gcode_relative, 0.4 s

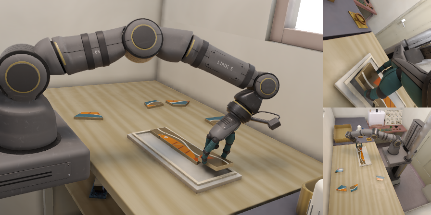R 464 -184 46, -1 18 -98, -100 -2 0, 35, tips 13 5 105, 13 68 105, 5 37 53. Base. Camera -75 -749 431, 52 79 -33, 85 -52 8

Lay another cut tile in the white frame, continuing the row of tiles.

G91 G1 X1.6 Y2.8 Z-10.2 A0.0 B0.0 C0.0 S19.4
